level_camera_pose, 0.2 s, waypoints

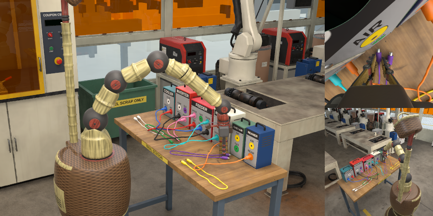R 342 937 1909, 8 99 8, -6 9 -99, 16. Base. Camera 958, 0 34 94, 100 -1 0
R585734727508599508494509401016 B500500500

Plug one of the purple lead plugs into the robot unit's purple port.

R585733727508599508494509401000
